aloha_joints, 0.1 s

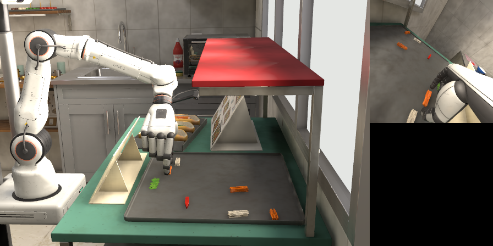R joints -6 7 106 -65 89 82, 552 -86 32, 0 0 -100, 0 -100 0, 41, tips 21 24 177, 21 110 178, 9 62 105, -14 57 94, -30 56 85. Torso joints 341. Base. Camera 720 -1406 540, -8 96 -27, 100 8 -2
[-0.099, 0.117, 1.857, -1.129, 1.560, 1.439, 0.30, 0.021, 0.024, 0.177, 0.021, 0.110, 0.178, 0.009, 0.062, 0.105, -0.014, 0.057, 0.094, -0.030, 0.056, 0.085, 0.341, 0.000, 0.000, 0.000]

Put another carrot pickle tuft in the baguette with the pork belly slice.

[-0.100, 0.124, 1.868, -1.124, 1.544, 1.458, 0.30, 0.021, 0.023, 0.177, 0.021, 0.110, 0.178, 0.009, 0.062, 0.105, -0.015, 0.057, 0.094, -0.029, 0.056, 0.085, 0.341, 0.000, 0.000, 0.000]
